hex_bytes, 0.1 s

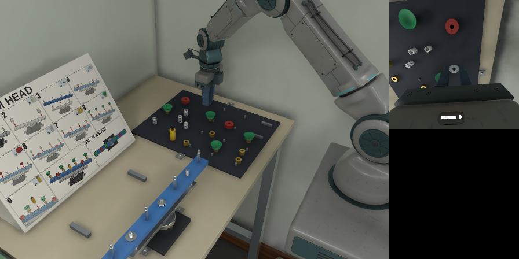R 60 690 1081, 0 100 0, 51 0 86, 23. Base. Camera 738, 1 60 80, 100 -2 0

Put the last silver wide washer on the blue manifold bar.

79870179D7F77F57FFD10800800800
